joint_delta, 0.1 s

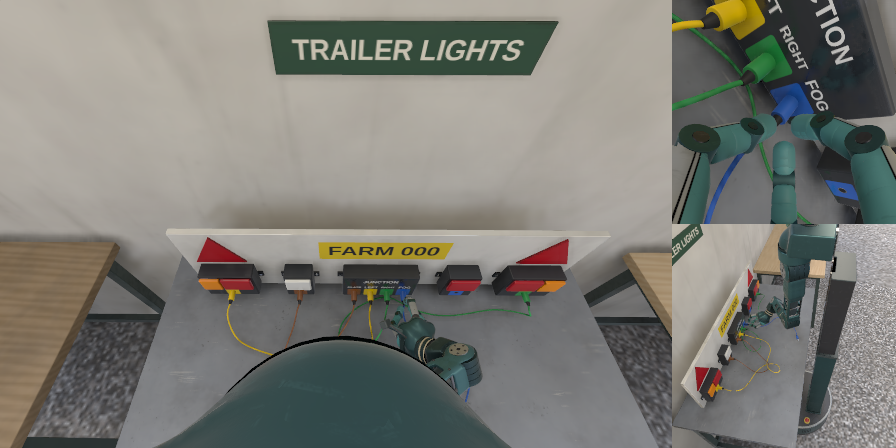R joints 56 1 81 43 -97 -18, 416 -176 82, 84 4 -54, 32 -84 44, 14, tips 0 -16 153, 13 8 152, -13 8 152. Torso joints 835. Base. Camera 103 4 900, 58 3 -81, 5 -100 0

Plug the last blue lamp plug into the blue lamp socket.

R522550444439454376501t500500500i500501500m500501500 B500500500
